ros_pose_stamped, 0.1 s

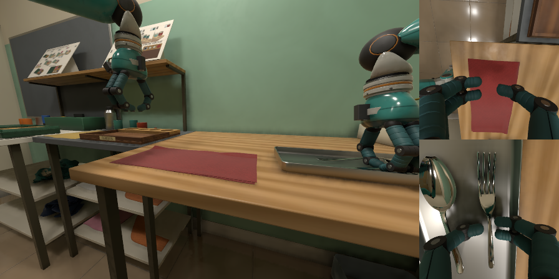R 527 -213 9, -18 -6 -98, -98 0 18, 16, tips 0 -17 130, 12 16 130, -12 16 130. L 477 344 124, 0 1 -100, 100 -1 0, 22, tips 0 20 129, 12 -19 131, -12 -19 131. Base. Camera 176 30 119, 93 31 -18, 32 -95 0
right_pose: {position: {x: 0.5270, y: -0.2131, z: 0.0087}, orientation: {x: 0.707, y: -0.701, z: -0.043, w: 0.082}}
right_gripper: {position: 0.0159}
right_thumb: {thumb_x: 0.0000, thumb_y: -0.0170, thumb_z: 0.1299}
right_index: {index_x: 0.0115, index_y: 0.0160, index_z: 0.1301}
right_middle: {middle_x: -0.0115, middle_y: 0.0160, middle_z: 0.1304}
left_pose: {position: {x: 0.4767, y: 0.3440, z: 0.1242}, orientation: {x: -0.709, y: -0.705, z: -0.003, w: 0.001}}
left_gripper: {position: 0.0222}
left_thumb: {thumb_x: 0.0000, thumb_y: 0.0203, thumb_z: 0.1294}
left_index: {index_x: 0.0115, index_y: -0.0191, index_z: 0.1306}
left_middle: {middle_x: -0.0115, middle_y: -0.0191, middle_z: 0.1306}
base: {forward: 0.0000, left: 0.0000, turn_left: 0.000}

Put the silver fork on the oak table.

right_pose: {position: {x: 0.5270, y: -0.2131, z: 0.0086}, orientation: {x: 0.707, y: -0.701, z: -0.043, w: 0.082}}
right_gripper: {position: 0.0067}
right_thumb: {thumb_x: 0.0000, thumb_y: -0.0126, thumb_z: 0.1289}
right_index: {index_x: 0.0115, index_y: 0.0120, index_z: 0.1301}
right_middle: {middle_x: -0.0115, middle_y: 0.0116, middle_z: 0.1304}
left_gripper: {position: 0.0224}
left_thumb: {thumb_x: 0.0000, thumb_y: 0.0208, thumb_z: 0.1292}
left_index: {index_x: 0.0115, index_y: -0.0194, index_z: 0.1307}
left_middle: {middle_x: -0.0115, middle_y: -0.0193, middle_z: 0.1307}
base: {forward: 0.0001, left: -0.0003, turn_left: 0.000}
